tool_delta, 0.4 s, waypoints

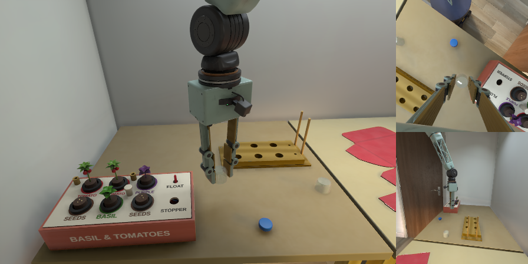R 44 371 460, 1 100 0, -89 1 -45, 41. Base. Camera 487, -2 48 88, 100 4 0

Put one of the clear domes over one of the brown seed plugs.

R485647463499500479497 B500500500
